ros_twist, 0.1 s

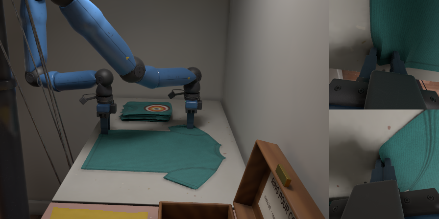R 620 -114 15, 0 0 -100, -53 -85 0, 5. L 271 1 15, 0 0 -100, -53 -85 0, 29. Base. Camera -214 -1314 580, 48 82 -32, 87 -50 2

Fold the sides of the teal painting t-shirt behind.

right_twist: {linear: {x: -0.006, y: -0.006, z: 0.009}, angular: {x: 0.04, y: -0.03, z: 0.00}}
right_gripper: {position: 0.006}
left_twist: {linear: {x: 0.003, y: 0.004, z: 0.000}, angular: {x: -0.02, y: -0.04, z: 0.00}}
left_gripper: {position: 0.019}
cmd_vel: {linear: {x: 0.000, y: 0.000}, angular: {z: 0.00}}
